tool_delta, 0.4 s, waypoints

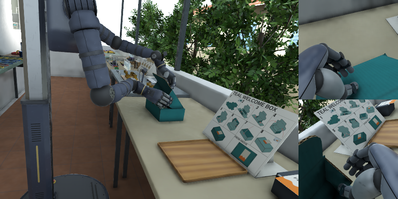R 138 304 1064, 75 47 47, 57 -10 -81, 26, tips 15 27 124, 21 70 125, 4 66 125, -12 67 122, -28 68 109. L 152 267 1227, -3 82 -57, -95 -21 -24, 19, tips 16 -30 124, 21 -64 126, 4 -64 126, -13 -65 122, -27 -67 109. Base. Camera 1234, 3 28 96, 99 -11 0

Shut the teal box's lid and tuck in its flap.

R492503443500499491499t500500501i500497501m500501501r500500500l501501500 L500500501500500500502t498503500i500501500m500499500r500500500l500500500 B500500500
